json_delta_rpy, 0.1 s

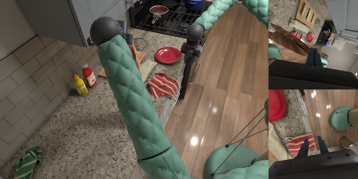R 613 -237 613, 0 0 -100, -99 14 0, 31. L 852 117 969, 9 -76 -65, 8 -64 76, 2. Base. Camera 594 642 1366, 28 -58 -76, -94 -34 -8

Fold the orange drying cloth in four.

{"left": {"position": {"x": -0.2, "y": -0.5, "z": -0.3}, "grip": 0.00}}
